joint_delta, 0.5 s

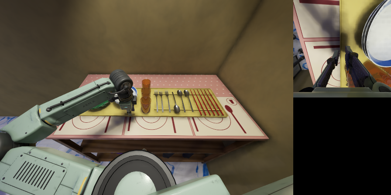R joints -69 95 76 137 -97 -91 36, 576 -7 61, 13 -3 -99, 96 -25 13, 17. Torso joints 583. Base. Head -14 47. Camera 233 -19 532, 66 -17 -73, -24 -97 0

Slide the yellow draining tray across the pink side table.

R498487526508528509496500 B500500500 E500500
